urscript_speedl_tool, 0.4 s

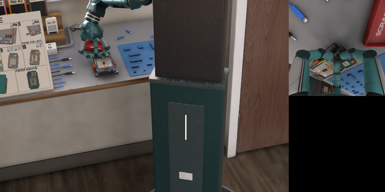R -243 952 1750, 8 100 -4, 83 -4 55, 20, tips 0 -18 136, 16 9 136, -16 9 136. Base. Camera 979, -3 55 83, 100 5 0

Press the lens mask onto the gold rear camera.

speedl(in_tool([0.000, 0.000, 0.015, 0.00, 0.00, 0.00]), a=5)
rq_move(218)
set_thumb([0.000, -0.002, 0.003])
set_index([0.002, 0.002, 0.001])
set_middle([0.000, 0.000, 0.000])
set_base([0.000, 0.000, 0.000])
